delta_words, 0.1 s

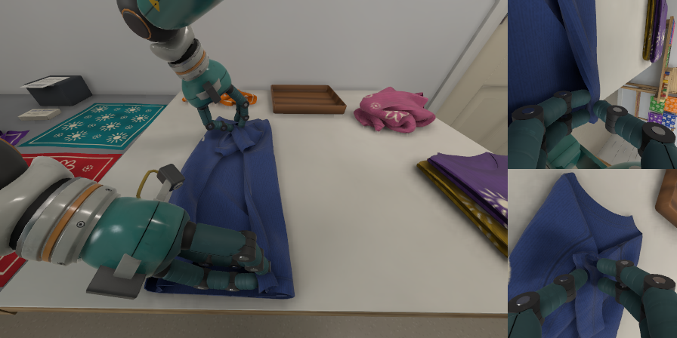R -48 204 389, 34 87 36, 81 -47 35, 10, tips 0 -14 145, 12 13 146, -12 13 146. L -1 214 76, 82 58 0, 58 -81 -9, 2, tips 0 10 144, 12 -10 145, -12 -9 145. Base. Head 0 42. Camera 1050, 0 67 74, 100 0 0

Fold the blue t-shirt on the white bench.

R left 2 up 1 near 1 tipleft 1 open 12t500495501i500506501m500506501 L left 2 up 1 open 18t500510502i500492502m500492502 B500500500 E499500
